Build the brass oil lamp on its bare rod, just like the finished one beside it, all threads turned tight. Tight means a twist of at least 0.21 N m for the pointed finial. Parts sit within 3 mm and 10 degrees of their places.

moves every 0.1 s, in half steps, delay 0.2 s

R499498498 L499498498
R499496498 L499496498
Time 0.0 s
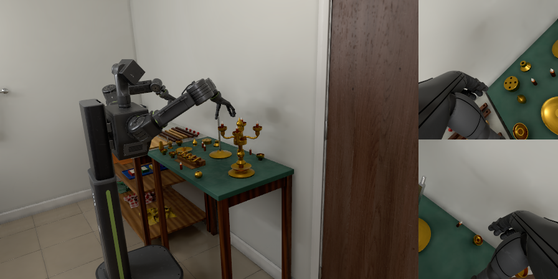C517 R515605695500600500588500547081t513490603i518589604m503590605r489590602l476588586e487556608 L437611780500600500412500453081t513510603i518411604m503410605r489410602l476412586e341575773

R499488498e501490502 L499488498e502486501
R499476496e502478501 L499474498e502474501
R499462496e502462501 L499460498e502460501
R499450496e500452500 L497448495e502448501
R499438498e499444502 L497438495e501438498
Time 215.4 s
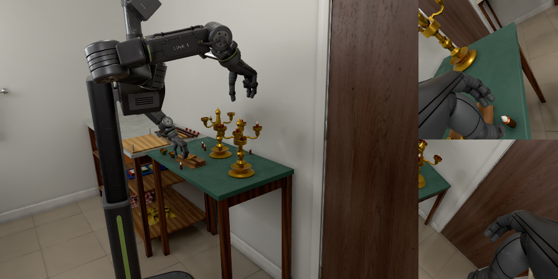C517 R523544500500600500579500561055t513505605i520573606m505573605r492534555l483533550e435512466 L451656685496600492411500546035t513484605i520437605m505437605r491466555l482467550e385557704

L500508500t500494500i500505500m500505500
L500526500
L499542498t500494500i500505500m500505500
L499552498t500495500i500505500m500505500
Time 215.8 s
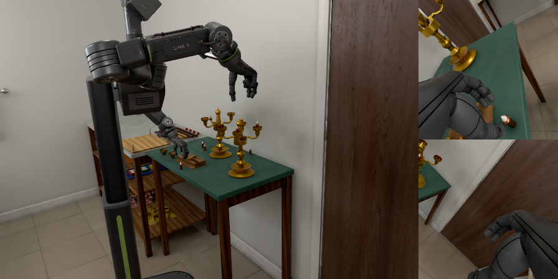C517 R523544500500600500579500561055t513505605i520573606m505573605r492534555l483533550e435512466 L451657685496600492411500546030t513482605i520439605m505439605r491466555l482467550e385557704

L497548495t500495500i500505500m500505500
L497538497t500495500i500505500m500505500
L497526497t500495500i500505500m500505500
Lt499495500i500505500m500505500
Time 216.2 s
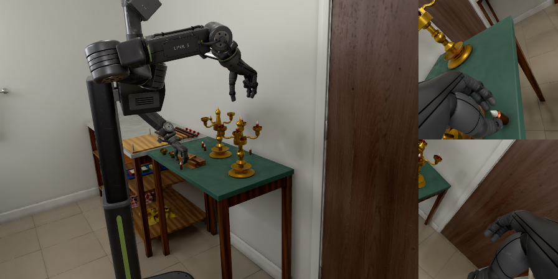C517 R523544500500600500579500561055t513505605i520573606m505573605r492534555l483533550e435512466 L451665684496600492411500546017t513475605i520445605m505445605r491466555l482467550e385565699

L500506500t499495500i500505500m500505500
Lt500499500i500506500m500501500
Lt500497499i500502499m500502499
Lt501492497i499502498m500503498r500500499l501500499
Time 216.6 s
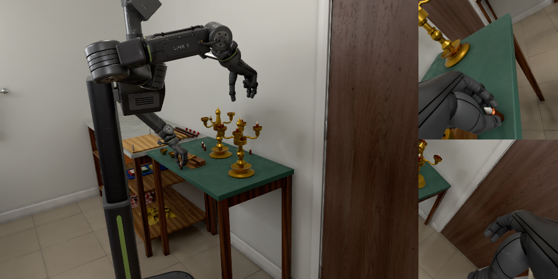C517 R523544500500600500579500561055t513505605i520573606m505573605r492534555l483533550e435512466 L451667684496600492411500546009t513471605i520451606m505450606r491466555l482467550e385568697

Lt501489496i499502498m500505498r500500497l501500498
Lt500491497m500504498
Lt500493498l500500498
Li499504499r500500498l500500498
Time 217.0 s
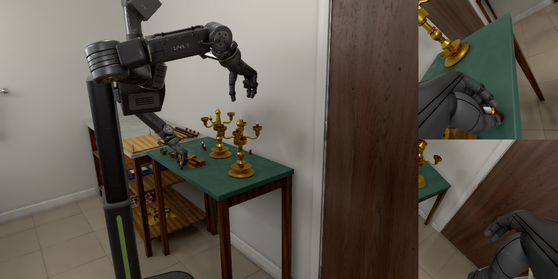C517 R523544500500600500579500561055t513505605i520573606m505573605r492534555l483533550e435512466 L451667684496600492411500546007t513470604i520451605m505450605r491466554l482467549e385569697

Lr500500498
L500496500t500492498r500500498l501499498
L500490500r500499498
L499472502
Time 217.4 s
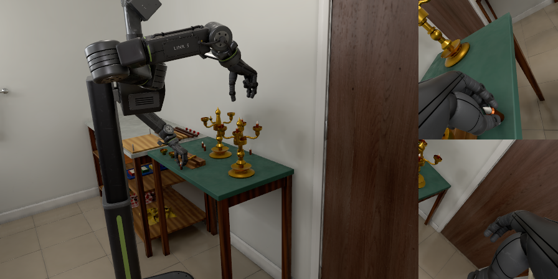C517 R523544500500600500579500561055t513505605i520573606m505573605r492534555l483533550e435512466 L451667684496600492411500546007t513470605i520451605m506450605r492467551l482467547e385569697

L499452502l500499499
L508436502502502501500
L520426503504504501500
L539414511506506500500t500491497m499505498r500499499l500500499
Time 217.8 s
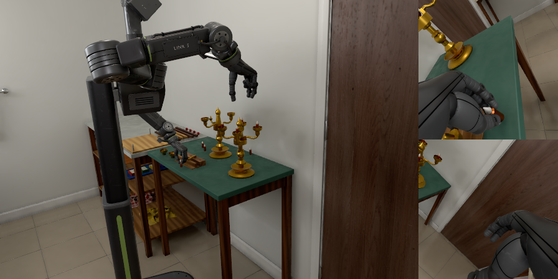C517 R523544500500600500579500561055t513505605i520573606m505573605r492534555l483533550e435512466 L451662684496600493411500546007t513470605i520451605m506450605r492466550l482466545e385565699

L555402519506506500500
L563392526507506498500i499504499r500499498
L565386528505506497500t501490497i499505499l500499499
L561382533503506497500
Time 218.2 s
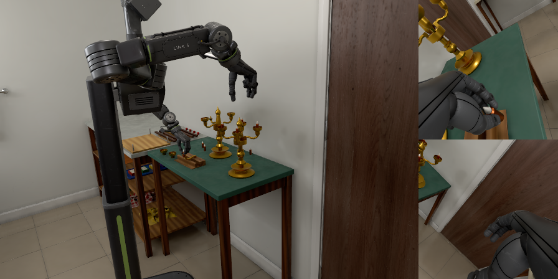C517 R523544500500600500579500561055t513505605i520573606m505573605r492534555l483533550e435512466 L458648687496600496413498548007t513470605i520451605m505450605r492465549l482466544e390552708

L558380537501506496500r500499499
L555380540499506496500i499505498
L554382546497506495500
L551384555495506495500
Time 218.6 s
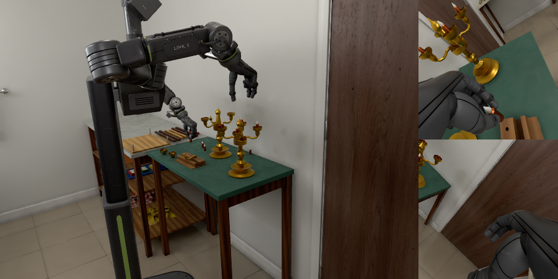C517 R523544500500600500579500561055t513505605i520573606m505573605r492534555l483533550e435512466 L468628693497600499414499551007t513470605i520451606m505450605r492464547l482465543e399533715

L549386563495506495500
L548394573495508495500
L550408582495508496500
L554436589497512497500
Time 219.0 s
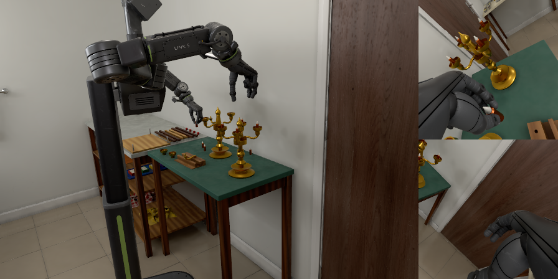C517 R523545500500600500579500561055t513505605i520573606m505573605r492534555l483533550e435512466 L477609702500600497416502554007t513470605i520451605m505450605r492464547l482465543e403518716

L550466597500512500500e492662498
L533504584501508502500e501678490
L519532559503502505500
L509534527
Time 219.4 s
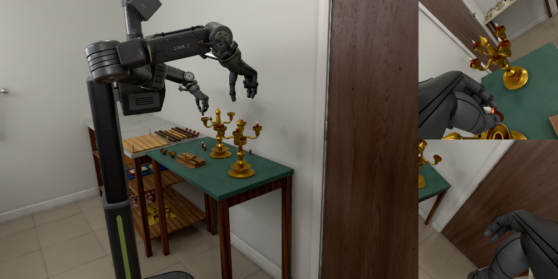C517 R523545500500600500579500561055t513505605i520573606m505573605r492534555l483533550e435512466 L486599716501600495420504560007t513470605i520451605m505450605r492464547l482465543e401528716

L504522507
L502508501
hold
L498500499
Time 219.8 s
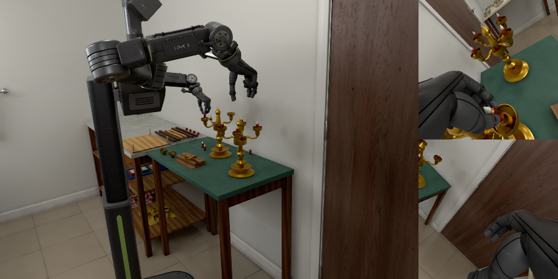C517 R523544501500600500579500561055t513505605i520573606m505573605r492534555l483533550e435512466 L488603722499600495421502561007t513470605i520451605m505450605r492464547l482465543e403546714

Lt500491497
L498502499
L496508499
L496512499
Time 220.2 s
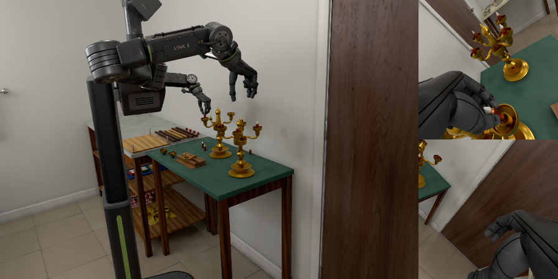C517 R523544500500600500579500561055t513505605i520573606m505573605r492534555l483533550e435512466 L488604722499600496420502561007t512470605i520451605m505450605r492464547l482465543e404546714

L497516497
L499516498
L498516499
L498514499
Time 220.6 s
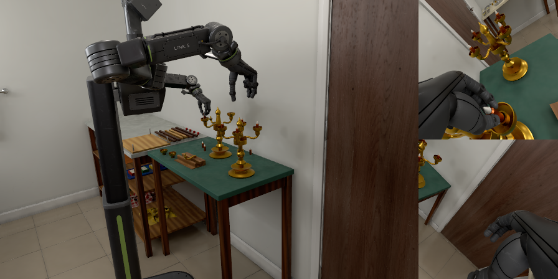C517 R523545500500600500579500561055t513505605i520573606m505573605r492534555l483533550e435512466 L487606722499600496421502561007t512470605i520451605m505450605r492464547l482465543e404547714

L500512500
L500508500
L500504500
hold
